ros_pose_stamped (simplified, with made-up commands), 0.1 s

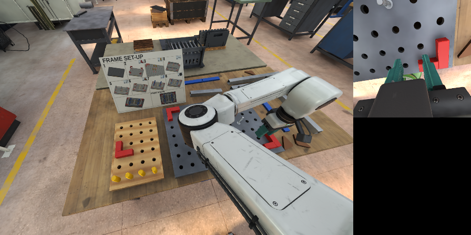R 667 -239 84, 0 0 -100, 1 -100 0, 39. Base. Head -12 55. Camera 513 180 539, 56 -12 -82, -21 -98 0
pose: {position: {x: 0.6672, y: -0.2391, z: 0.0837}, orientation: {x: 1.000, y: 0.004, z: 0.001, w: 0.001}}
gripper: {position: 0.0388}
base: {forward: 0.0000, left: 0.0000, turn_left: 0.000}
head: {pan: -0.208, tilt: 0.961}

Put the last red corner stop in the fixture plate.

pose: {position: {x: 0.6766, y: -0.1751, z: 0.0815}, orientation: {x: 1.000, y: 0.004, z: -0.002, w: 0.000}}
gripper: {position: 0.0393}
base: {forward: 0.0001, left: 0.0001, turn_left: 0.000}
head: {pan: -0.206, tilt: 0.961}
